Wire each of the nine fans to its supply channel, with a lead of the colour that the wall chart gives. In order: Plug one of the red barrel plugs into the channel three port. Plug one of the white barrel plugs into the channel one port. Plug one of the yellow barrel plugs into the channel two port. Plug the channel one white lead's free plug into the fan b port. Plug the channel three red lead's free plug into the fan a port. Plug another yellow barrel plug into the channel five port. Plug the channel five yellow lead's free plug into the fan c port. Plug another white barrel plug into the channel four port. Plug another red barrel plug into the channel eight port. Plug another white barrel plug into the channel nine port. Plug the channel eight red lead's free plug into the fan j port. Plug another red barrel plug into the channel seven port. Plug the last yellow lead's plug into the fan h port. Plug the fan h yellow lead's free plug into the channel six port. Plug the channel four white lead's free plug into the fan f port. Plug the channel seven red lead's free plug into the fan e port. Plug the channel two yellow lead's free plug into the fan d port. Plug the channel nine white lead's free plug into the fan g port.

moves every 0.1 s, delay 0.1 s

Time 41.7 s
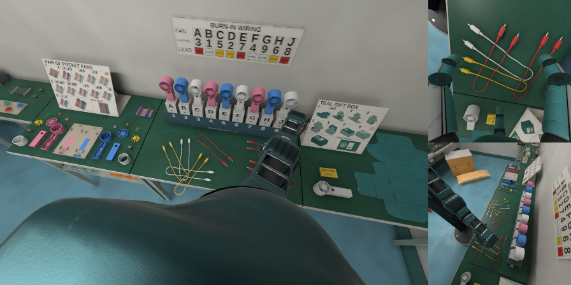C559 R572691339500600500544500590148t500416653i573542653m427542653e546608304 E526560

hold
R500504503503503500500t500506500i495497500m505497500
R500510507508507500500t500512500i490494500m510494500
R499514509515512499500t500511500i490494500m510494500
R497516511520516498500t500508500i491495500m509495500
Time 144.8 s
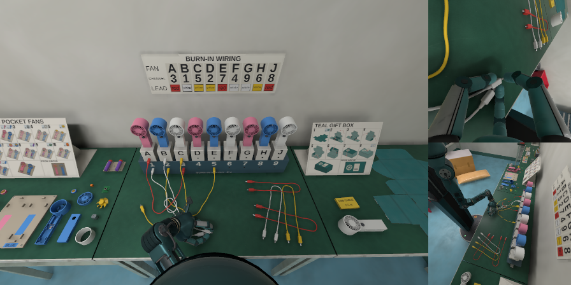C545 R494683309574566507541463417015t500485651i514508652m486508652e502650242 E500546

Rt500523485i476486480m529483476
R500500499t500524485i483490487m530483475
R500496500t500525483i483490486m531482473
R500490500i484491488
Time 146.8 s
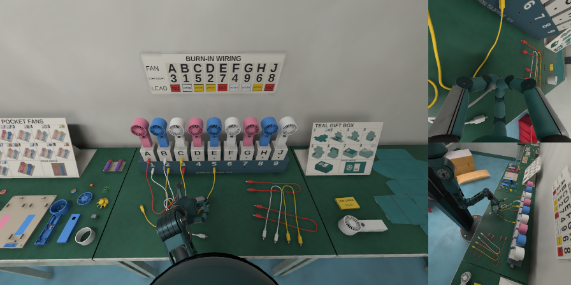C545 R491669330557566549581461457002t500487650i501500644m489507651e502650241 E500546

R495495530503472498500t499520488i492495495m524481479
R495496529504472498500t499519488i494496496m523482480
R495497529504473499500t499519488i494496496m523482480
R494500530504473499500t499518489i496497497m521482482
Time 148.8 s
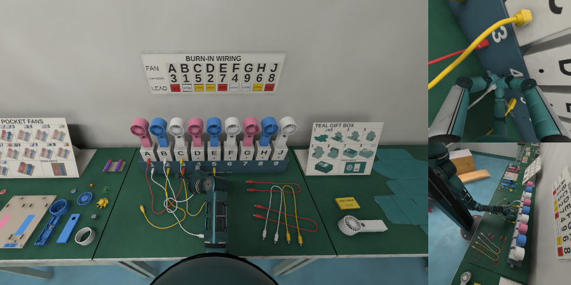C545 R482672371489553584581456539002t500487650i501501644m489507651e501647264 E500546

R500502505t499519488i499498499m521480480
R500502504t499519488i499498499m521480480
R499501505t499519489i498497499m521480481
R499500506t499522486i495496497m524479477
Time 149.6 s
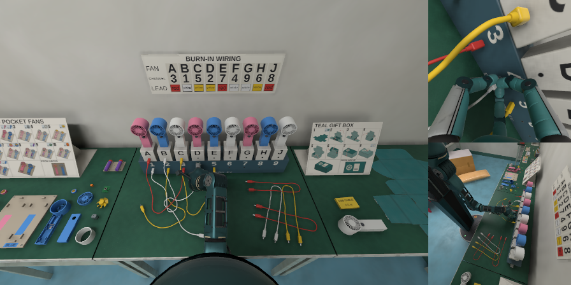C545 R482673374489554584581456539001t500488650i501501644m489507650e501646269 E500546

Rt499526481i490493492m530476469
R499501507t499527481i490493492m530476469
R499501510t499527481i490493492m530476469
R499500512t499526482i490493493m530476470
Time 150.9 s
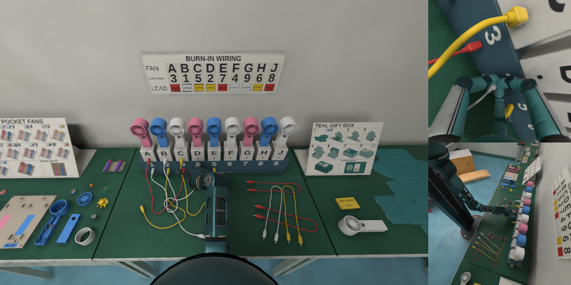C545 R482673375489553584581455539001t500488650i501500643m489507650e501646268 E500546

R499500498t500519489i487493489m525486481
R499501499t500507497i495497497m509495495
Rt500499500i501500500m499500500
R500500500i501501500
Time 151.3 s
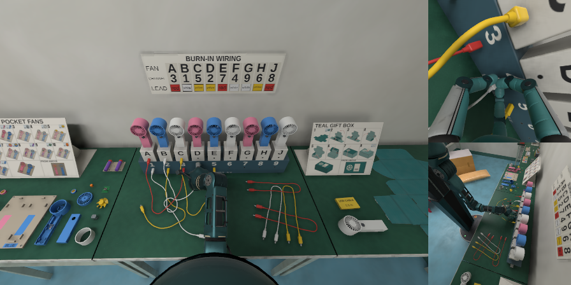C545 R482673375489553584581455539002t500487650i501500643m488507650e501646268 E500546

Rt500499499i502501500m499501499
R500500500t500498500i503502501m499501500
Rt500497500i503502501m498501500
Rm498501500
Rt500500499
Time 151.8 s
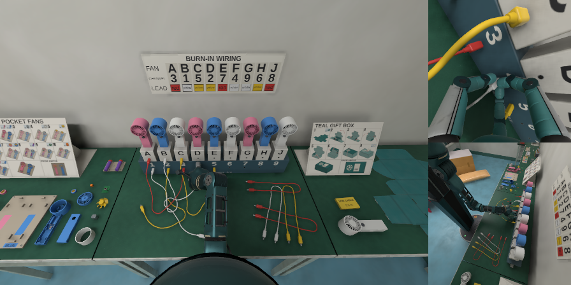C545 R482673375489553584581456539009t500483650i504502644m485509651e501646269 E500546

R500498497t500498501i507504504m498501501
R501495493t500497502i511506506m497502502
R502490487t500496502i512507506
R505486483501499499500t500497501i509505504m498501501
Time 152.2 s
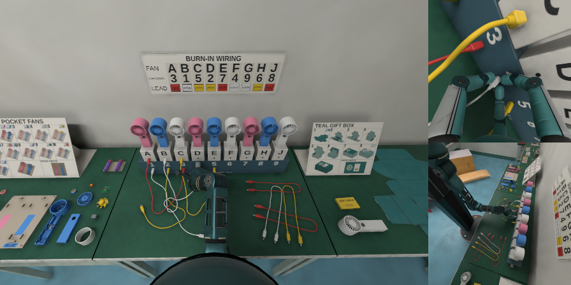C545 R482671373489553584581456539019t500480651i512507649m482510652e501647267 E500546

R510489483504493494500m498501500
R516496485508485489500t500498500i503502501
R520499486510480485500i502501501
R522499485511479484500
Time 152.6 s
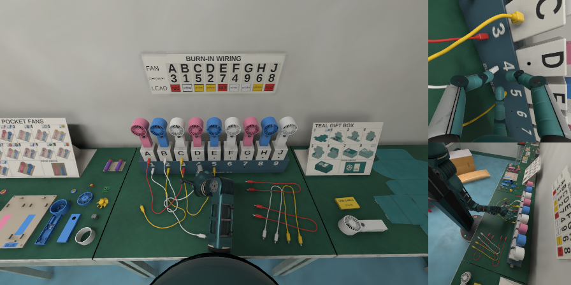C545 R487668366482548586569444546028t500478652i519511652m481511652e503648262 E500546

R523499485511478483500
R523499486512478483500
R524499488512478483500
R523499491511478482500
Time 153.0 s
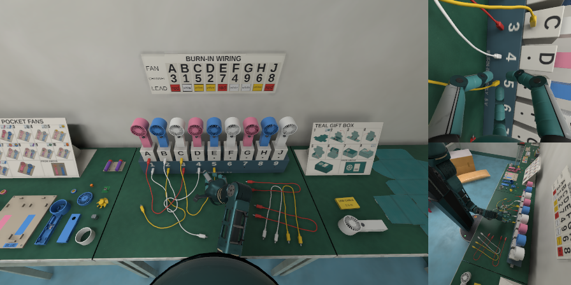C545 R497667360465540585536422551029t500477652i519511652m480511652e505648259 E500546

R524500494511478482500
R524501496511478483500
R524502498511477483500
R524502499510477482500
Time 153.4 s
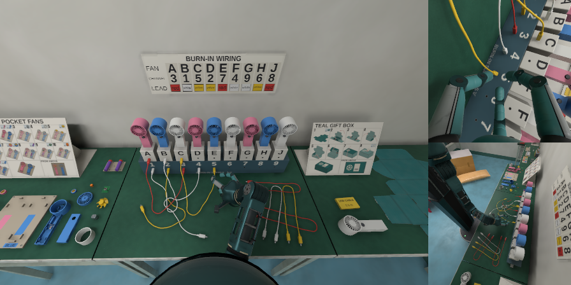C545 R507667357448537577498410543029t500477652i519511652m480511652e509648262 E500546

R524502500510478482500
R524502501511478482500
R524502502511477482500
R524502502510477483500
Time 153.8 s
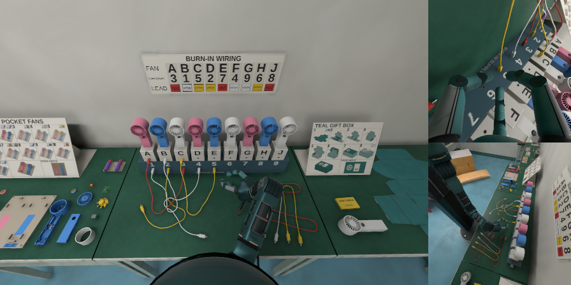C545 R517668357434542563463410522029t500477652i519511652m480511652e515645268 E500546

R524503502509477483500
R524503503509477482500
R524502503510478482500
R524501504510478482500
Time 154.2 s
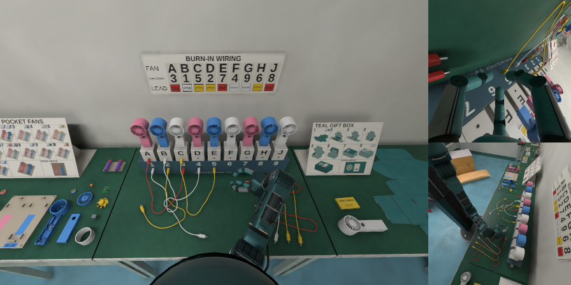C545 R527669357427552545439421492029t500477652i519511652m480511652e522641275 E500546

R524502505509477482500
R524502507509477482500
R524502509508477482500
R523502511508477482500
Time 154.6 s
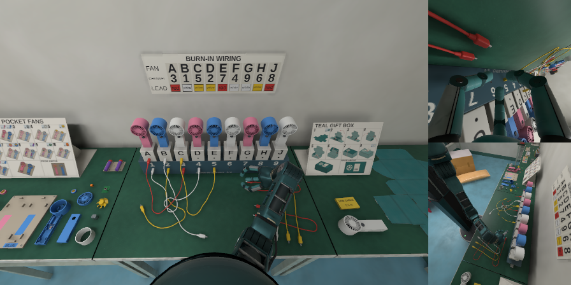C545 R537671359430565528429442460029t500477652i519511652m480511652e528636282 E500546

R522501512508478482500
R521501512508479483500
R517501510506482486500
R512501508504487489500
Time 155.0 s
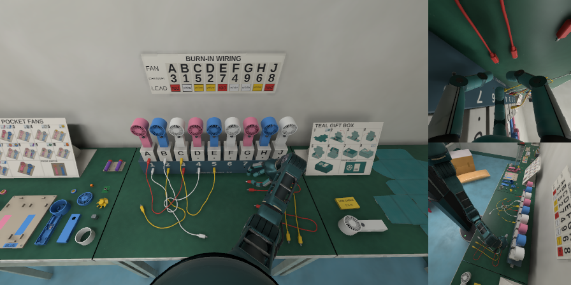C545 R547672364441579515436465432029t500477652i519511652m480511652e532630289 E500546

R507500504503493494500
hold
hold
hold
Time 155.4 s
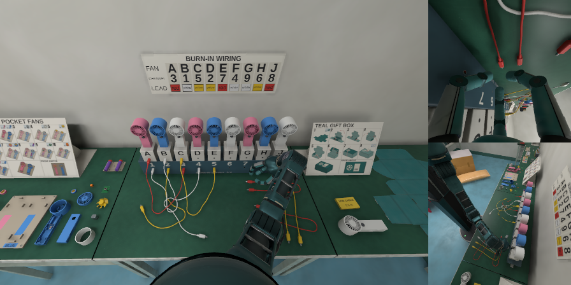C545 R550672365446583512440472425029t500477652i519511652m480511652e534627291 E500546

hold
R499506500501502504500
R499513500503504509500
R499518500504505512500
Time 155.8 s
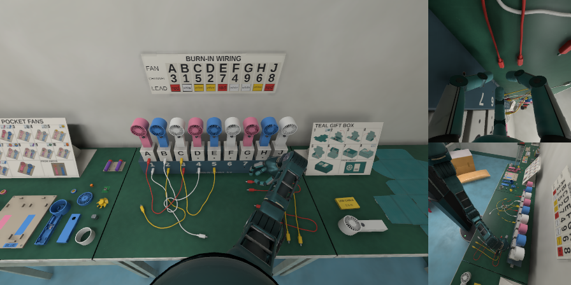C545 R550673365443581514440470426029t500477652i519511652m480511652e534628290 E500546

R500519499504505513500
R499518499502503509500
R500517500501502504500
R499512501501501501500
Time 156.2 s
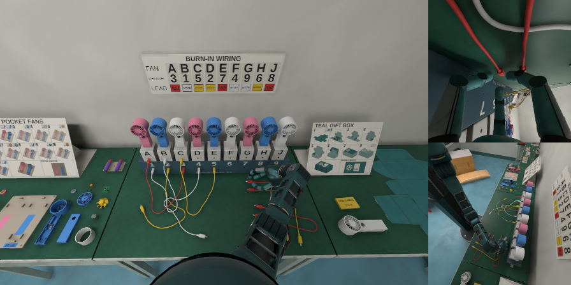C545 R549681365432570521441464428029t500477652i519511652m480511652e537627289 E500546

R499507500
R493504499t500499501
R488504499
R489504500t500498502
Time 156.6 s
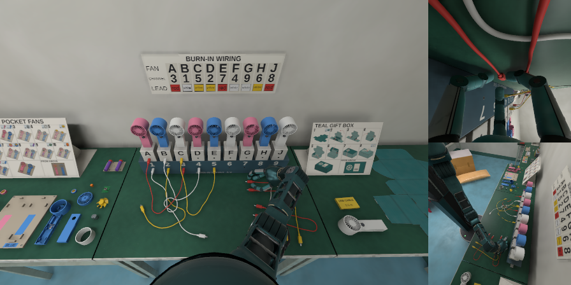C545 R548683366432570522440465428027t500479651i519511652m480511652e537627289 E500546

Rt500497502i502501501
hold
R497504499t500500502i499500501m502499501
Rt500503501i497498501m504498500
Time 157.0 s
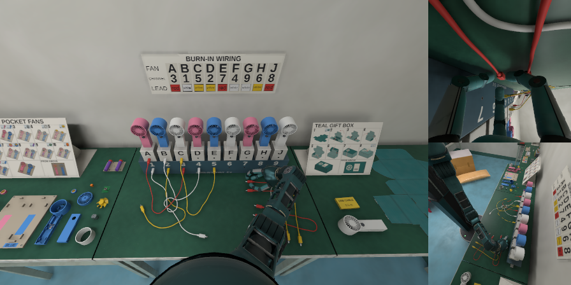C545 R546683366432570523440465428026t500480652i519511652m480511652e535629289 E500546

Rt500504500
Rt500503500i496498500m505497500
Rt500510496i487492493m515492493
Rt500519489i475486483m526485483
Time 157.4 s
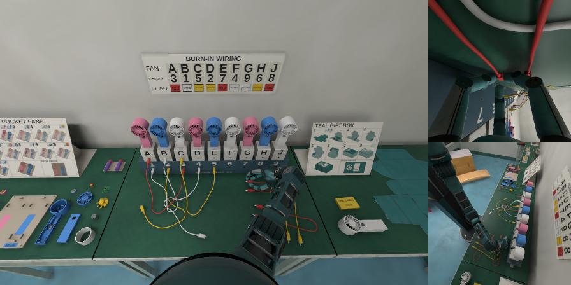C545 R546683366432570522440465428016t500485652i514508652m485508652e535629288 E500546

R499501499t500525484i469482474m529483475
R500495499t500523486i471483477m518490485
R500489499t500524484i470482474
R500481500i471483475m513492490
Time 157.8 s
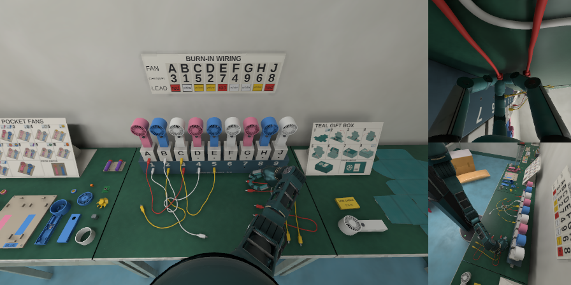C545 R546682366432570522440464428001t500487651i512507651m500500643e535629288 E500546

R500478500t500518489i477486482m507496496
R500485500i477486483m506496496
R500494500i477486483
Ri477485482m506496496
